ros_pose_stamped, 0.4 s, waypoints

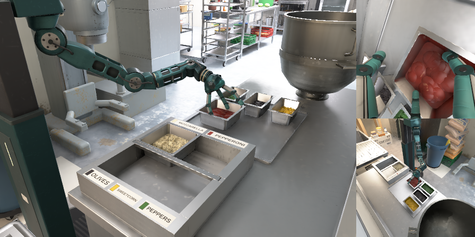R 532 -497 936, 0 -57 -82, 1 82 -57, 134, tips 0 -80 153, 64 37 155, -63 36 155. Base. Camera -452 -985 1446, 71 54 -46, 60 -80 -1
pose: {position: {x: 0.5316, y: -0.4973, z: 0.9357}, orientation: {x: 0.003, y: 0.954, z: -0.300, w: 0.002}}
gripper: {position: 0.1342}
thumb: {thumb_x: 0.0000, thumb_y: -0.0797, thumb_z: 0.1527}
index: {index_x: 0.0636, index_y: 0.0367, index_z: 0.1550}
middle: {middle_x: -0.0632, middle_y: 0.0365, middle_z: 0.1549}
base: {forward: 0.0000, left: 0.0000, turn_left: 0.000}

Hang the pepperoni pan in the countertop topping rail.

pose: {position: {x: 0.5312, y: -0.4969, z: 0.9291}, orientation: {x: 0.003, y: 0.954, z: -0.299, w: 0.001}}
gripper: {position: 0.1478}
thumb: {thumb_x: 0.0000, thumb_y: -0.0835, thumb_z: 0.1526}
index: {index_x: 0.0888, index_y: 0.0510, index_z: 0.1432}
middle: {middle_x: -0.0893, middle_y: 0.0510, middle_z: 0.1431}
base: {forward: 0.0001, left: 0.0000, turn_left: 0.000}
